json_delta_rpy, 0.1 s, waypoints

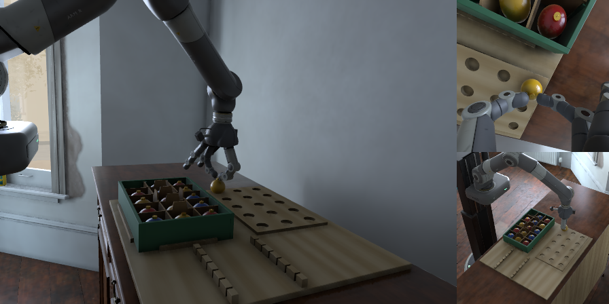R 653 121 1019, -2 4 -100, -35 94 5, 13, tips 0 -19 158, 30 124 157, 0 17 160, -30 124 157. Base. Camera 261 -821 1277, 40 90 -17, 91 -40 5

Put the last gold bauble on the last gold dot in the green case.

{"arm": {"position": {"x": 0.9, "y": 0.1, "z": -2.3}, "rotation": {"roll": 0.0, "pitch": -0.1, "yaw": 0.0}, "thumb": {"thumb_x": 0.0, "thumb_y": -0.1, "thumb_z": 0.1}, "index": {"index_x": 0.0, "index_y": 0.1, "index_z": -0.1}, "middle": {"middle_x": 0.0, "middle_y": 0.0, "middle_z": -0.1}, "ring": {"ring_x": 0.0, "ring_y": -0.4, "ring_z": 0.3}}, "base": {"forward": 0.5, "left": 0.0, "turn_left": 0.0}}
